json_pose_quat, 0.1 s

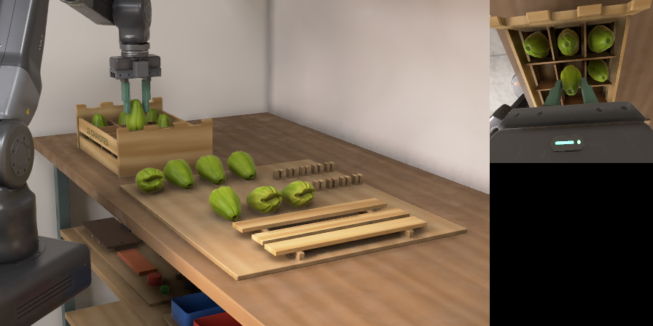R 626 48 112, 0 0 -100, 79 -61 0, 36. Camera -1004 -939 505, 88 38 -27, 40 -92 1
{"arm": {"position": [0.626, 0.048, 0.112], "rotation": [0.000, 0.897, 0.441, -0.002], "gripper": 0.036}}

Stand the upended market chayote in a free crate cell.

{"arm": {"position": [0.626, 0.048, 0.086], "gripper": 0.032}}
